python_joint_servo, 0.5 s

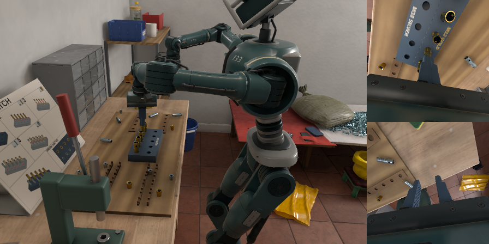R joints 123 75 -124 120 -84 84 57, 370 -339 133, 1 0 -100, -26 -97 0, 32. L joints 99 16 -104 91 -82 78 -5, 456 21 100, 1 -1 -100, 98 21 1, 0. Torso joints 429. Base. Camera 252 1066 598, 4 -90 -42, -100 -5 3
right.servo_j([2.149, 1.311, -2.165, 2.089, -1.465, 1.470, 0.994])
right.gripper.move(0.032)
left.servo_j([1.724, 0.283, -1.822, 1.584, -1.428, 1.354, -0.089])
left.gripper.move(0.000)
torso.move(0.429)
base.move(0.000, 0.000, 0.000)

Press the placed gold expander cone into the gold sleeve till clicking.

right.servo_j([2.148, 1.307, -2.165, 2.085, -1.463, 1.471, 0.993])
left.servo_j([1.748, 0.174, -1.806, 1.676, -1.411, 1.349, -0.077])
left.gripper.move(0.033)
